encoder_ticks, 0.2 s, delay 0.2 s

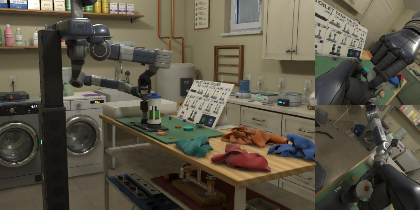R joints 20 82 -87 81 110 -67 -52, 441 43 227, 0 0 -100, -29 96 0, 37, tips 15 11 124, 15 82 125, 6 43 74, -10 40 66, -21 40 59. L joints 70 52 -105 92 130 -37 -9, 444 50 190, -27 -91 -31, -96 29 0, 12, tips 16 -27 124, 17 -65 125, 7 -43 69, -10 -40 62, -21 -40 55. Torso joints 704. Base. Camera -468 -1840 451, 46 87 -15, 88 -47 0
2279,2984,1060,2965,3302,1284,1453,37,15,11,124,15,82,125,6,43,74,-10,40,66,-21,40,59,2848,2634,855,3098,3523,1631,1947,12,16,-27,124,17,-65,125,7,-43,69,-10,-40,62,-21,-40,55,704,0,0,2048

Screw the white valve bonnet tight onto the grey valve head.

2279,2984,1060,2965,3302,1284,1453,33,15,16,124,15,77,125,6,44,73,-10,40,65,-22,40,59,2849,2633,855,3098,3523,1630,1946,0,18,-53,115,20,-37,114,7,-43,64,-10,-41,57,-21,-41,52,704,0,0,2048
